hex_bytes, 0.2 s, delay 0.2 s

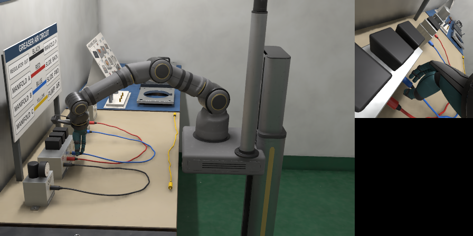R -346 688 1438, -5 97 -25, 5 25 97, 26, tips 12 20 105, 20 59 105, 6 59 105. Base. Camera 1558, 1 35 93, 100 -3 0

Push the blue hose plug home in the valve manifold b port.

800800800800800800D938018178017F47E08018007E2801800800800
